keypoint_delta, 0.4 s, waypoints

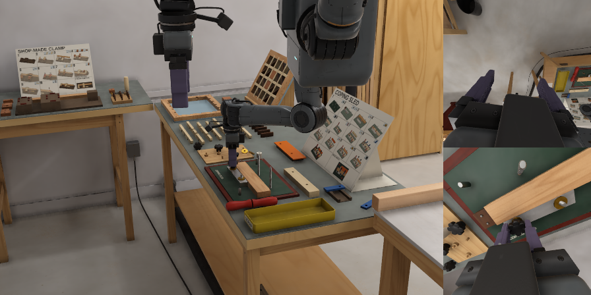R 22 820 1952, 0 100 0, 0 0 -100, 34. L -84 289 1029, 0 100 0, -3 0 100, 94. Base. Camera 883, -1 36 93, 100 2 0

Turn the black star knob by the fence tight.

R501500499516499462486499542 L500500500501500500501500500 B500500500
